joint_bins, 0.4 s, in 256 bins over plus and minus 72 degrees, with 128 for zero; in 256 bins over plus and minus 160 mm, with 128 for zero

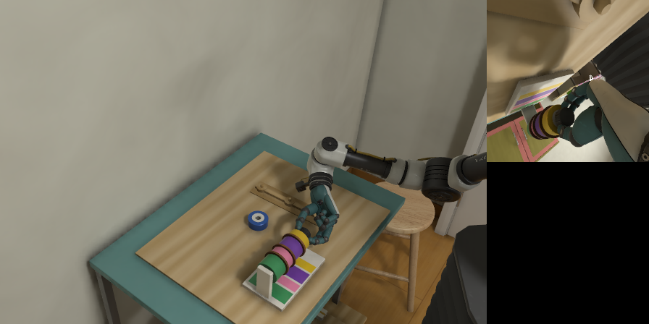R joints 18 31 81 101 -100 158, 466 -205 94, 49 87 0, -72 40 -57, 26, tips 13 26 124, 24 67 125, 6 67 125, -10 41 58, -21 40 52. Torso joints 386. Base. Camera 501 689 1021, 11 -78 -62, -99 -15 2

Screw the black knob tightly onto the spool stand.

110 132 160 104 155 99 89 127 120 129 128 133 129 128 133 129 128 128 128 128 128 128 128 128 128 128
